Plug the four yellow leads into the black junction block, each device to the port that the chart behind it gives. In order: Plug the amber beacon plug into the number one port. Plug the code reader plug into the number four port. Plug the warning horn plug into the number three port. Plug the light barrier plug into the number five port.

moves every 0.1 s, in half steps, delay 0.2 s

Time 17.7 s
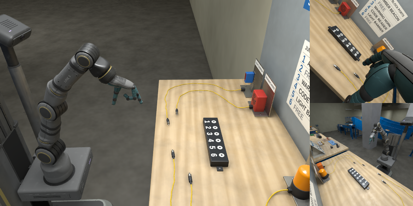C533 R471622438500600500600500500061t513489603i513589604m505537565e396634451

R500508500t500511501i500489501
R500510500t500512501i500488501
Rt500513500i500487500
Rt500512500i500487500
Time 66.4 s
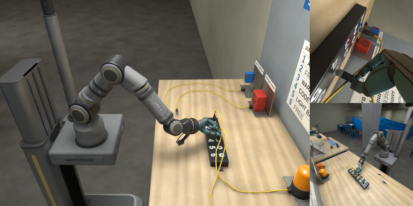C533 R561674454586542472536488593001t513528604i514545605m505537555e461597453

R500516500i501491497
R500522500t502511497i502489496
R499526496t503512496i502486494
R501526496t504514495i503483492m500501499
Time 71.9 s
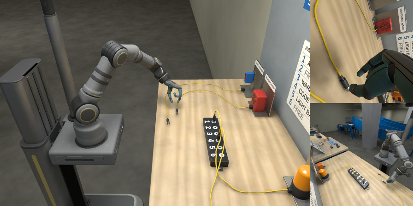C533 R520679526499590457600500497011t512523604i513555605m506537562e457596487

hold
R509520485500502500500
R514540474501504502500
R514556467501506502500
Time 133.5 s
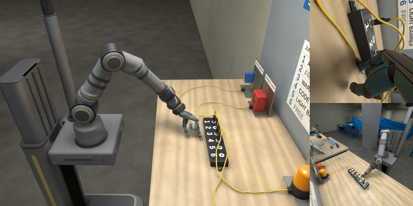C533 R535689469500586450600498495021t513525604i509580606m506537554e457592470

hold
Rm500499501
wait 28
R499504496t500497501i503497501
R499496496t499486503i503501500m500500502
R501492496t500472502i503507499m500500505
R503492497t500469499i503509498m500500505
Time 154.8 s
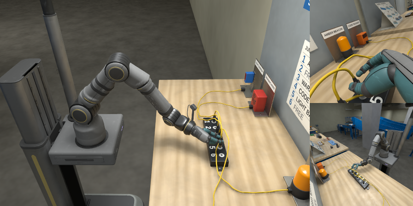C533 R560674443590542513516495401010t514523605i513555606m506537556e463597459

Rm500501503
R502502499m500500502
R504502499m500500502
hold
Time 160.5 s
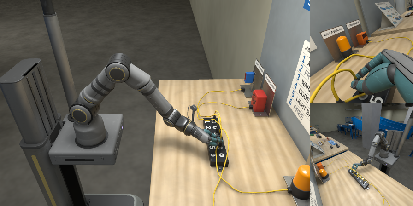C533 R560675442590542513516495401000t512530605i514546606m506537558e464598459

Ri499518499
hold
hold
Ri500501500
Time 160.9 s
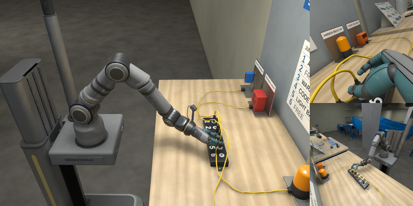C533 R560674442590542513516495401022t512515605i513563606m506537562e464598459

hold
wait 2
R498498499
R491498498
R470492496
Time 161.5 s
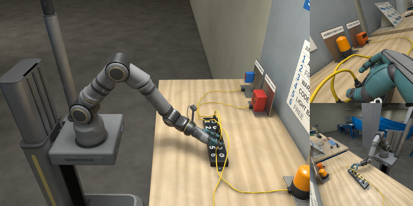C533 R560674442590542513516495401025t512513605i512566605m506537562e464598459

R447486493
R420470494
R404456496
R399440502
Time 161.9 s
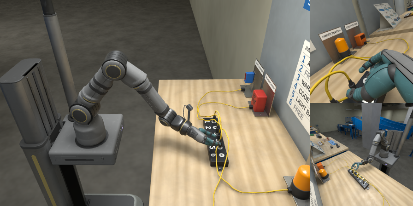C533 R552672441590542513516495401025t512513605i512566605m506537562e458594459

R404430505
R417428507
R430432510
R447442510
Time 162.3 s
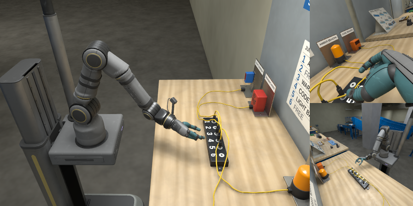C533 R536661442590542513516495401025t512513605i512566605m506537562e440584463

R461454508
R478470504
hold
hold
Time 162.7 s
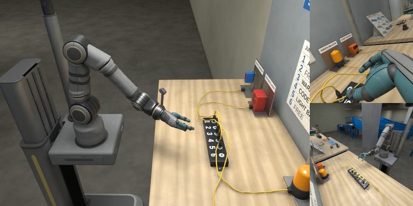C533 R528653444590542513516495401025t512513605i512566605m506537562e425582467

R502500499
hold
hold
hold
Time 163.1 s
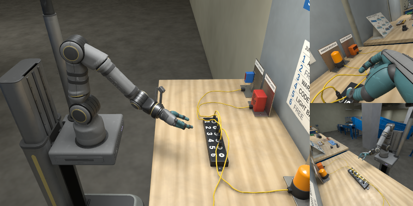C533 R528652444590542513516495401025t512513605i512566605m506537562e425582467

hold
hold
hold
hold
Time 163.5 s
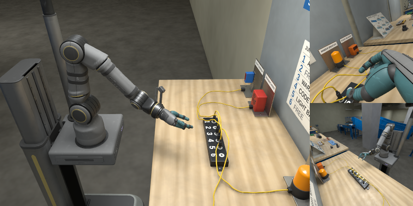C533 R528652444590542513516495401025t512513605i512566605m506537562e425582467

hold
hold
hold
hold
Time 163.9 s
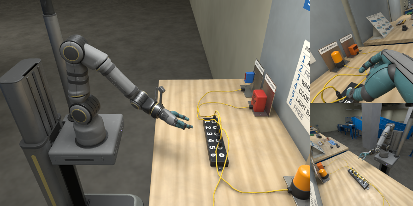C533 R528652444590542513516495401025t512513605i512566605m506537562e425582467

done
